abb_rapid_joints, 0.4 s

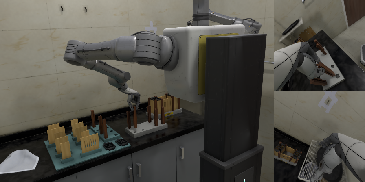R joints 58 88 -34 87 -99 76 -158, 634 -481 532, 0 0 -100, 99 -14 0, 104, tips 9 -10 133, 25 112 135, 7 113 135, -11 113 131. L joints 81 46 -101 107 96 -26 -23, 568 37 187, -1 0 -100, 0 100 0, 5, tips 16 -35 134, 17 -63 135, 7 -48 69, -11 -46 60. Torso joints 798. Base. Camera -608 692 647, 84 -48 -25, -51 -86 -5
T_ROB_R: MoveAbsJ [57.9,87.8,-33.8,86.5,-98.8,76.3,-157.8], vmax, fine, tool0;
T_ROB_R: g_MoveTo 103.7;
T_ROB_R: Set_thumb [8.8,-10.0,133.1];
T_ROB_R: Set_index [24.9,112.2,134.9];
T_ROB_R: Set_middle [6.5,112.7,135.3];
T_ROB_R: Set_ring [-11.4,113.1,131.3];
T_ROB_L: MoveAbsJ [80.5,45.7,-100.7,106.7,96.4,-25.6,-22.9], vmax, fine, tool0;
T_ROB_L: g_MoveTo 4.5;
T_ROB_L: Set_thumb [16.0,-34.7,133.7];
T_ROB_L: Set_index [17.1,-62.9,135.1];
T_ROB_L: Set_middle [7.2,-47.9,68.6];
T_ROB_L: Set_ring [-10.6,-45.6,60.5];
Set_torso [798.2];
Set_base [0.0,0.0,0.0];

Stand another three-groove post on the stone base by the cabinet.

T_ROB_R: MoveAbsJ [58.4,87.7,-33.8,86.4,-98.8,76.8,-157.7], vmax, fine, tool0;
T_ROB_L: MoveAbsJ [82.0,40.5,-103.6,106.8,86.9,-21.9,-11.0], vmax, fine, tool0;
T_ROB_L: g_MoveTo 0.0;
T_ROB_L: Set_thumb [16.9,-48.2,129.7];
T_ROB_L: Set_index [19.2,-50.1,131.1];
T_ROB_L: Set_middle [7.2,-48.6,67.3];
T_ROB_L: Set_ring [-11.6,-47.2,60.0];
Set_torso [794.9];
